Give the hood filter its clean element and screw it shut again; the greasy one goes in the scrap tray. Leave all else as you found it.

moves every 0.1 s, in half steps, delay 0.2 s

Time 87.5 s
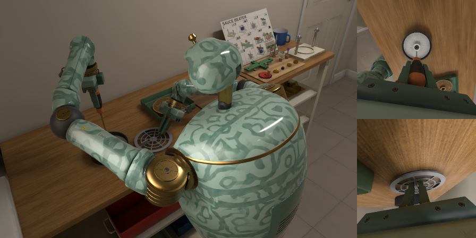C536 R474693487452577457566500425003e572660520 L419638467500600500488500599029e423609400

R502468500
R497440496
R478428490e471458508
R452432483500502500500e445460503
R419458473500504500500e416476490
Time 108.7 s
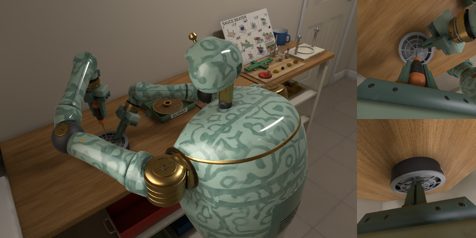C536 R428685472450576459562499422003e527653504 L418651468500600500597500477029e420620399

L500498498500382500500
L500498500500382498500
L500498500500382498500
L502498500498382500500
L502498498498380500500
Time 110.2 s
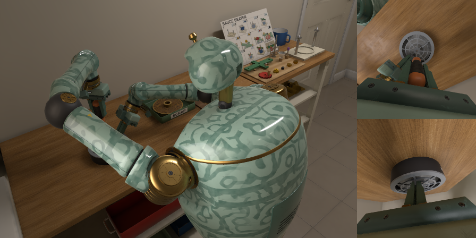C536 R428685472450576459562500422003e527653504 L418650467499600500401499512029e426595395

L500498500498382500500e498506500
L500500500500382498500e499502504
L500498500500382500500e500500498
L500498500500390500500e500500498
L500508500500432500500
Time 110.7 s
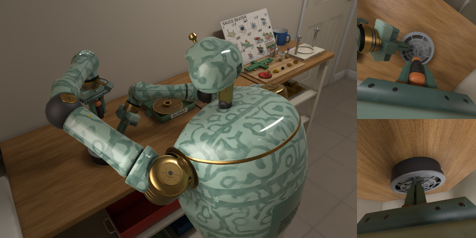C536 R428685472450576459562500422003e527653504 L418650467500600500456500410029e426596395

L502516500500484500500
L502512500500546500500
L502504500500594500500
L500504498500614500500
L500504498502620500500
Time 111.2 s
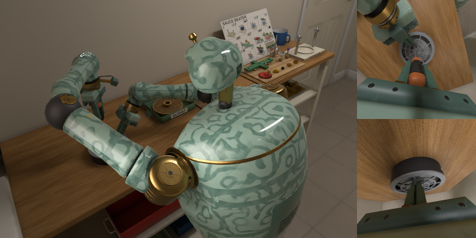C536 R428685472450576460562500422003e527653504 L418652467500600500481500402029e425597395

L500504498502622498500
L500504498500622500500
L500504498500620500500
L500504498500620500500
L500504498500622500500
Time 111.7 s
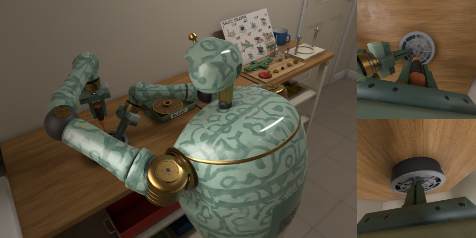C536 R428685472450576460562500422003e527653504 L419652467500600500402500482029e421609396

L500504498500620500500
L498504498500622500500
L498504498500620500500
L498504500502622500500
L500504500502622502500e499526504
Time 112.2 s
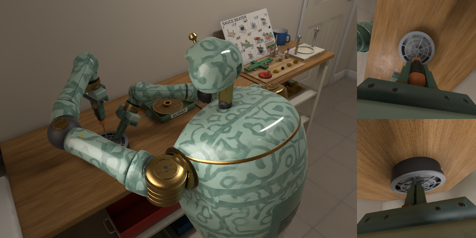C536 R428685472450576459562499422003e527653504 L418652467500600500441500581029e420618398

L500504500502620502500e498516502
L500504500502622500500e498508502
L498504500500620500500e500506502
L500504500500620502500e500504500
L500504500502620502500e498504502
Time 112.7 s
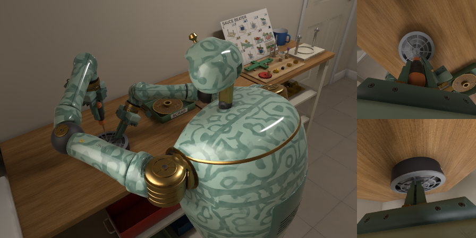C536 R428685472450576459562500422003e527653504 L418652467500600500537500593029e420621399

L500504500500620500500e500502500
L500504502500622500500e501504504
L500504500500612500500e500504500
L500504500502570500500
L500504500500528500500
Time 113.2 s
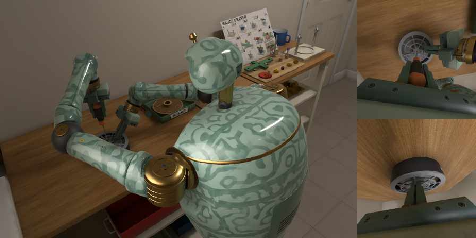C536 R428685472450576459562500422003e527653504 L418652467500600500600500497029e420622399

L500504500500506500500
hold
L500502500
L500494500500504500500
L500486500500498500500
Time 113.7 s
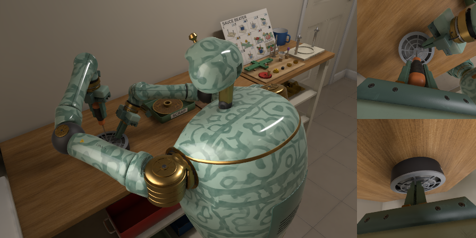C536 R428685472450576460562500422003e527653504 L418653467500600500597500476029e420622399

L500486500500454500500
L502494498500406500500
L500496498500384500500
L500498498500380500500
L500498498500382500500
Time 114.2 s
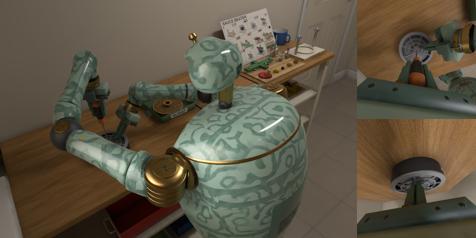C536 R428685472450576459562499422003e527653504 L418651467500600500598500521029e420615398

L502498500500382498500
L502498500500382498500
L500500498498380500500
L500498498498382500500
L502498500500380500500e514460497
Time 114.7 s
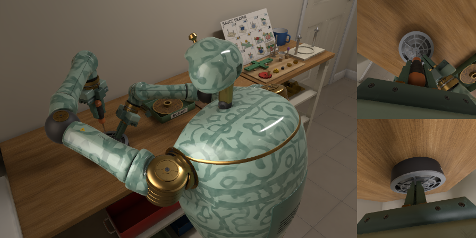C536 R428685472450576459562499422003e527653504 L418651467500600500534500594029e421608396

L502498500500380500500
L502498500500380498500
L502500500500382498500
L500498500498382500500e511482502
L500498500498384500500e505494503
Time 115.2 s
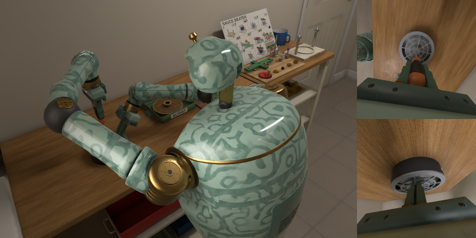C536 R428685472450576459562500422003e527652504 L418651467500600500430500571029e425598395

L502498500500382500500e502496500
L502498500500380500500e502496500
L500498500500382498500e500500502
L500500502500380498500e499504504
L500500500498380500500e500502502
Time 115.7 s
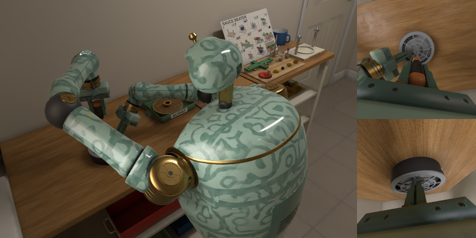C536 R428685472450576459562500422003e527653504 L418650467500600500409500458029e426595395

L500498500498382500500e500502502
L500500500500390500500e498504498
L500510500500432500500
L500518500500484500500e489520498
L502514500500544500500
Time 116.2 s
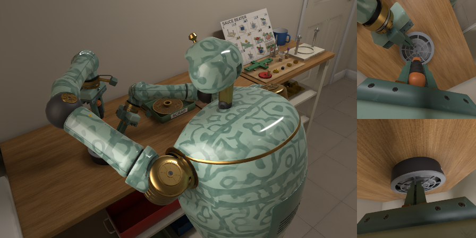C536 R428685472450576459562500422003e527653504 L418651468500600500486500401029e426596395

L502508498502594500500
L500508498502616500500
L500508498500622498500
L500508500500620500500
L500508498500620500500
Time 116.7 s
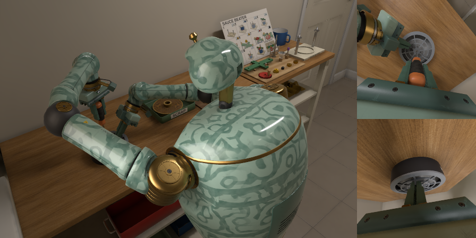C536 R428685472450576460562500422003e527653504 L419652467499600500442500418029e423603395

L500508498500622500500
L498508498500622500500
L498508498500620500500
L498508498500622500500
L498508498500620500500
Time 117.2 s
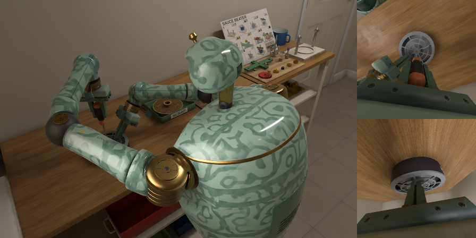C536 R428685472450576460562500422003e527653504 L419653467500600500404500527029e420614397

L498508498500620500500
L498508500500620500500
L498508500502620502500e498524502
L500508500502620502500e498512498
L500508500502622502500e498508500
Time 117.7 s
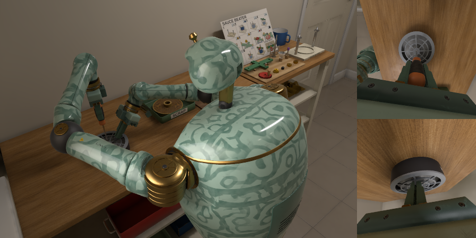C536 R428685472450576459562500422003e527653504 L418653467500600500482500598029e420621399

L498508502500620502500e500506500
L498508500500620500500e500506500
L500508500500620500500e500508498
L500508500500622502500e498506500
L500508502500622502500e500506498
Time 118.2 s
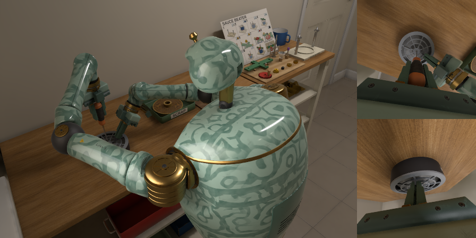C536 R428685472450576460562500422003e527652503 L418653467500600500573500568029e420622399

L500508502500612500500e500510502
L500508500500570500500
L500508500500526500500
hold
hold
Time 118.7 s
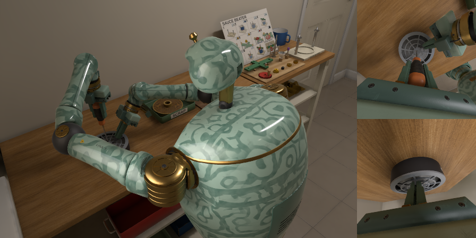C536 R428685472450576459562500422003e527653504 L419653467500600500597500477029e420623399

L500496500500504500500
L500486500500500500500e501478496
L500486500500458500500e501464494
L500492498500412500500e500460492
L500498498500392498500
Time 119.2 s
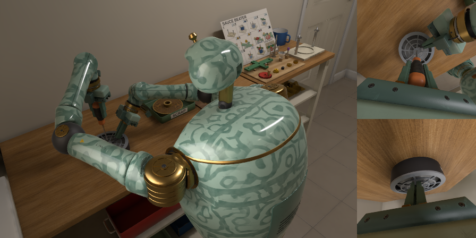C536 R428685472450576459562499422003e527653504 L418652467500600500597500476029e420621399

L500496498500390498500
L500498498500390500500
L502498500500388500500
L502498500500388500500
L502498498498390500500
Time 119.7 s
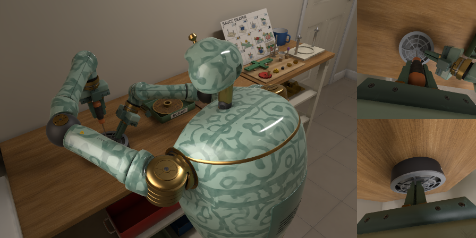C536 R428685472450576459562500422003e527653504 L418651467500600500568500573029e421610396

L500500498498388498500
L500500500500390498500
L502500500500388500500
L502498500498388500500
L502498500498390500500
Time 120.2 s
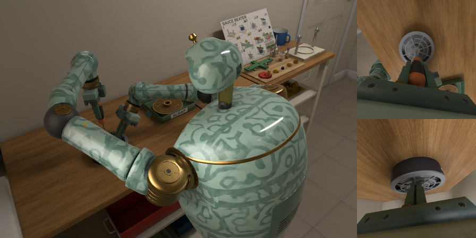C536 R428685472450576459562500422003e527653504 L418651467500600500481500598029e423603395

L502498500500388500500
L502498500500388500500e509482502
L500500500500398498500e502496500
L500512500500436498500e493514503
L500520500500484500500e489520498
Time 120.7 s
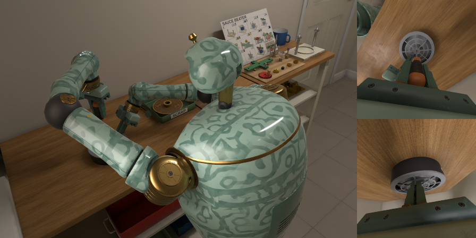C536 R428685472450576459562500422003e527653504 L419651467500600500403500522029e426596395

L500514498500542500500
L502510498500586500500
L500510498500606500500
L500510498500610500500
L498510498500612500500
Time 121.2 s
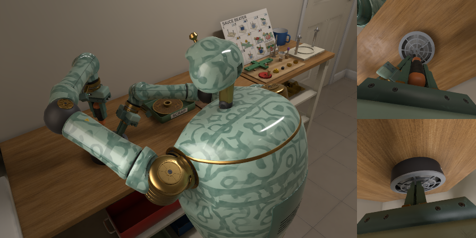C536 R428685472450576460562500422003e527653504 L419653467500600500406500535029e423601395

L498510500500612500500
L498510500500610500500
L498510500500610500500
L498510500502612500500
L498510500502610500500e494528499
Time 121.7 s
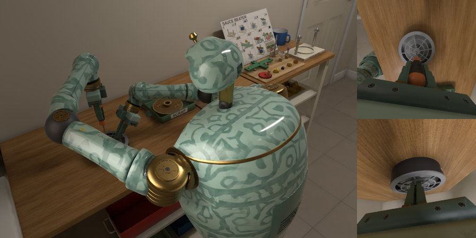C536 R428685472450576460562500422003e527653504 L419653467500600500481500598029e421610396

L500510500502610500500e494524503
L500508500502610500500
L500508500500610500500
L498508500502612500500
L500508500502612500500
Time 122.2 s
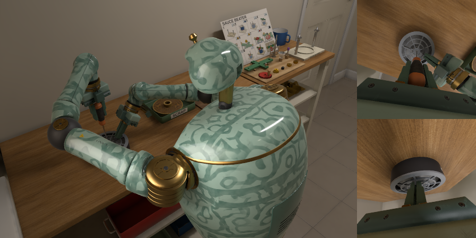C536 R428685472450576460562500422003e527653504 L418653467500600500574500568029e420617397

L500510500502606500500e500524508
L500510502500584500500e501512504
R500500500500500500500 L500500500500472500500e500498498
hold
hold
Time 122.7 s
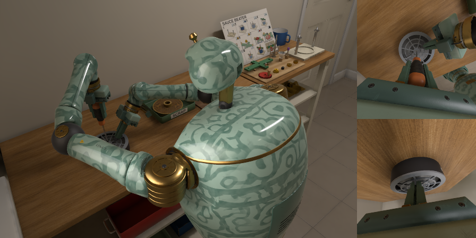C536 R428685472450576460562500422003e527653504 L418653467500600500599500483029e420622399

hold
hold
R500500500500500500527
hold
hold
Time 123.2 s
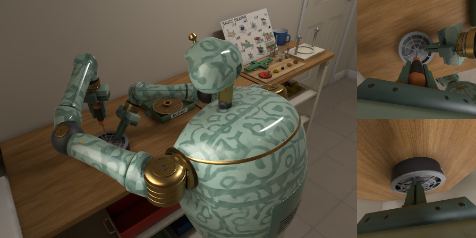C536 R428685473450576459563499422003e527653504 L418653467500600500600500507029e419622399

hold
R507488503 L502488500
R522466516 L502460500
R543444530500500500508 L509440502502488498500e511444502
R563432541498500502500 L524448510503460495500e512444500
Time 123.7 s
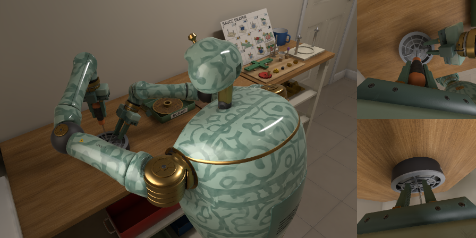C536 R430682474450576459562499422030e529652506 L418649467500600500600500507029e420619399

R576428544496498503512 L536470517506432491500
R589426548495494505500 L545488522508416486500
R595428549495494505510 L549496521505410485500
R597430548495494505500 L549498523502408481500
R599430550495494505500 L550500525502406479500
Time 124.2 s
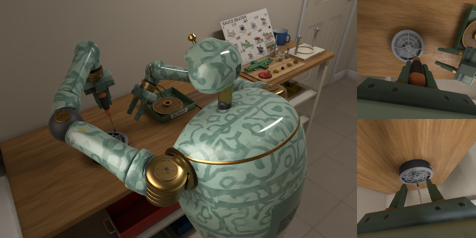C536 R451663486448573456564500423060e548645519 L428642472507599507576490564029e422609399

R600428552495494505500 L550500525500406478500
R597428550493494505500 L551498523497408474500
R597430548493494503500 L551498523497408472500
R588438542494494503500 L551500523494408471500e508478498
R565452530496494503500 L549500523492410469500e510476498
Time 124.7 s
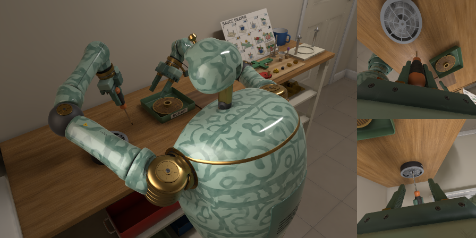C536 R477645500446568451567500426060e572639526 L441642479518597518496482598029e424604398

R538470519498496502500 L549498523490412467500e513474502
R516488509 L547500523487412466500
L547498523486412462500e505494505
L551498521484414460500e503500506
L549498523482414459500e502506508
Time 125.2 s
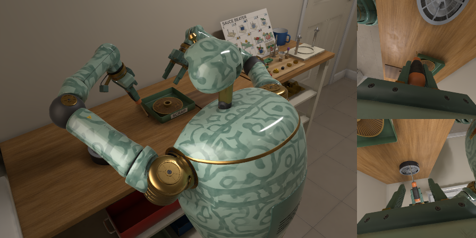C536 R487638505446567448569500428060e580636526 L453643485527592527426502567029e426599399

L549498523480416459500e502508510
L549498523479416455500e503502507
L549498523477418454500e502508508
L549498523476422452500e504504511
L547500521474424452500e505506513
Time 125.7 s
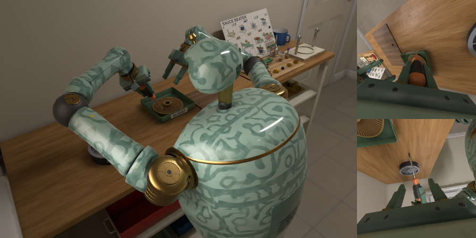C536 R487638505446567448569500428060e580636526 L468642492538585538413546484029e428600402

L540498519477434458500
L529498515484454469500
L518496507490474480500e501504506
L508498500494488491500
hold
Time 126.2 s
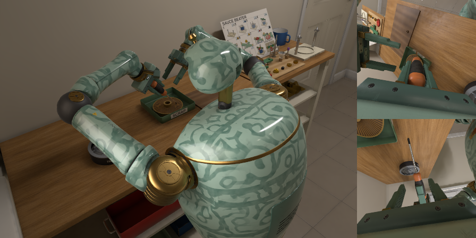C536 R487638505446567448569500428060e579636526 L477643497544579544450562439029e429599404

hold
hold
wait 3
R493514485498500502495
R482530471
R475536466498500502500
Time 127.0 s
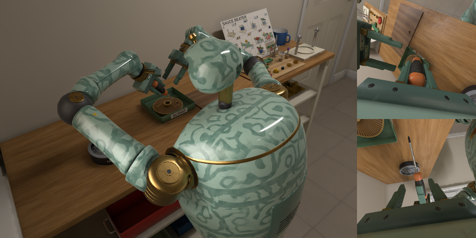C536 R487638505446566448569500428060e580636526 L478642497544578544453562437029e429600404

R473534469
R477528474
R484520481
R492510489
hold
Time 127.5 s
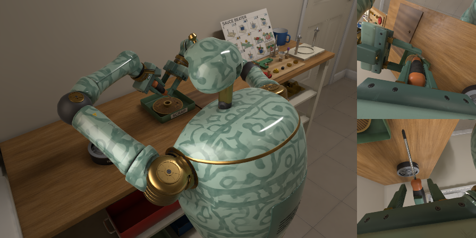C536 R480647497445565447569500428055e576642525 L478643497544578544453562437029e429600404

hold
R502498500500500500460
R502498498500500500460
R502498498500500500460
R502498500500500500473
hold
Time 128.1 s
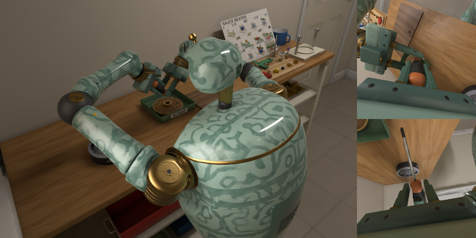C536 R479648496445565447569500428027e575643525 L478643497544578544453562437029e429600404

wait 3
L500500498500500500521
hold
hold
L502498500
L497488494
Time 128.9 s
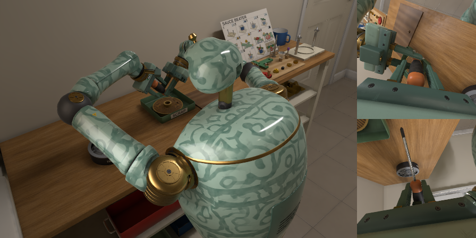C536 R480648496445565447569500428026e575642525 L478643497544578544453562437050e429600404

L486470482
R507512505 L476454472
R520536517 L471448469e484500472
R534554530 L469442467e482506473
R544560536 L467440466500502500500e484502469
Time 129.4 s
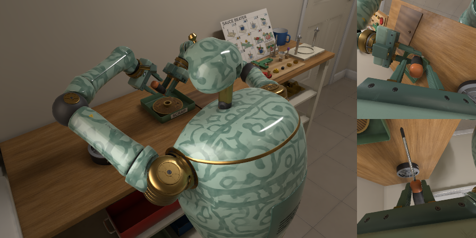C536 R481651498445565447569500428026e578645525 L473634492544578544453562437050e427599399

R562558535507500493500 L471442465e486502472
R589550536517502480500 L478456472500502500500e491504483
R609540538523504471500 L486474482e493510493
R621534537524504467500 L495488493e498504498
R627530536526506466500
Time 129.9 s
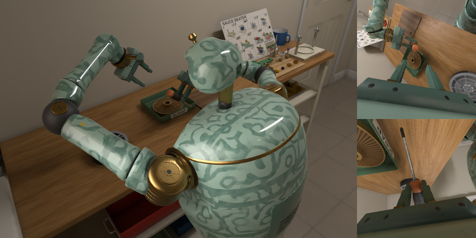C536 R501666508453576456568499426026e596644522 L466621485545578544453562438050e423600393

R627528536526506466500
R630528538528506466500
R630528538528506464500
R630528540528506464500
R628526538528506468500
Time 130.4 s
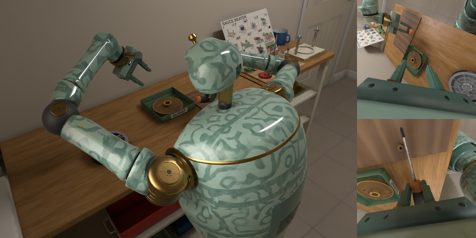C536 R536675518478595479563498422026e618635515 L466621484545578544453562438050e423600393

R615532535527506470500
R587546526520506478500
R552558516511504486500
R524560506505500493500
R506552501
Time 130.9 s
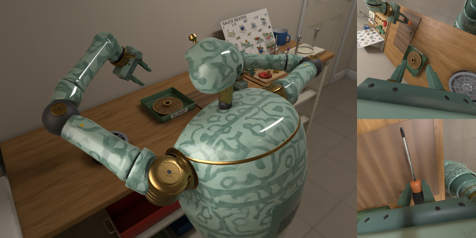C536 R561686526499600499559499419026e631629505 L466621484545578544453562438050e423600393

R500536500
R500520500502500502529
hold
R502500498
hold
